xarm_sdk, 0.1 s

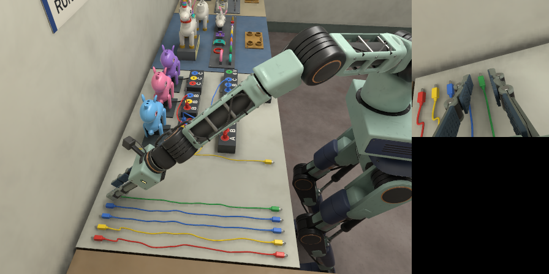R 764 350 45, 70 7 -71, 10 -100 0, 32. Base. Camera 419 800 749, 13 -70 -70, -98 -19 1
arm.set_servo_cartesian([764.2, 350.1, 44.7, -179.9, -44.9, 5.6])
arm.set_gripper_position(199)
base.move(0.0, 0.0, 0.0)

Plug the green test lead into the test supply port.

arm.set_servo_cartesian([764.7, 350.5, 29.1, -179.9, -44.6, 5.2])
arm.set_gripper_position(155)
base.move(-0.1, 0.0, 0.0)
